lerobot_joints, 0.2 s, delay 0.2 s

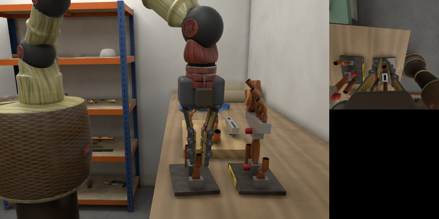R joints 30 40 20 65 3 58 44, 657 -341 109, -2 7 -100, -97 -25 0, 13. Torso joints 260. Camera 691 -920 345, -18 96 -22, 98 18 -2
{"j1.pos": 29.7, "j2.pos": 39.8, "j3.pos": 19.7, "j4.pos": 65.2, "j5.pos": 3.3, "j6.pos": 57.9, "j7.pos": 44.1, "grip.pos": 10, "t1.pos": 259.7}

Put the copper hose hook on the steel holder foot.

{"j1.pos": 29.8, "j2.pos": 40.3, "j3.pos": 19.9, "j4.pos": 65.1, "j5.pos": 3.4, "j6.pos": 57.3, "j7.pos": 44.0, "grip.pos": 0, "t1.pos": 259.7}
